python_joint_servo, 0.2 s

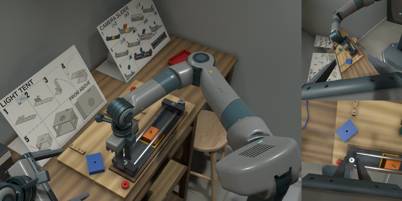R joints 88 51 -90 119 -92 89 74, 523 -252 887, 0 0 -100, -11 -99 0, 36. L joints 72 29 -36 110 -74 88 -47, 528 17 1153, -8 -78 -62, -81 41 -41, 128. Torso joints 648. Base. Camera 92 439 1983, 31 -65 -70, -90 -43 0
right.servo_j([1.537, 0.890, -1.570, 2.084, -1.606, 1.559, 1.300])
right.gripper.move(0.036)
left.servo_j([1.257, 0.499, -0.627, 1.917, -1.290, 1.540, -0.828])
left.gripper.move(0.128)
torso.move(0.648)
base.move(0.000, 0.000, 0.000)

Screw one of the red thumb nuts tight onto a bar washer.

right.servo_j([1.553, 0.890, -1.560, 2.085, -1.586, 1.573, 1.292])
